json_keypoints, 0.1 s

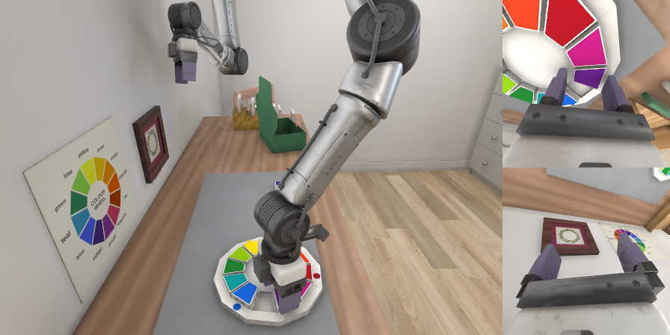R 260 -89 368, 22 19 -96, 15 96 22, 94. L 349 469 46, 0 0 -100, 21 98 0, 58. Base. Camera 603 768 514, -49 -74 -45, -82 57 -4
{"right": {"points": [232.7, -110.8, 482.8, 251.0, -143.4, 355.3, 268.2, -33.6, 380.6]}, "left": {"points": [349.2, 469.3, 166.2, 357.7, 507.4, 46.1, 341.0, 430.7, 46.3]}, "base": [0.0, 0.0, 0.000]}

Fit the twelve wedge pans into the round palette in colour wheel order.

{"right": {"points": [232.6, -110.7, 482.7, 250.9, -143.4, 355.3, 268.1, -33.6, 380.6]}, "left": {"points": [346.7, 466.0, 188.5, 354.0, 504.4, 68.4, 338.7, 427.4, 68.5]}}
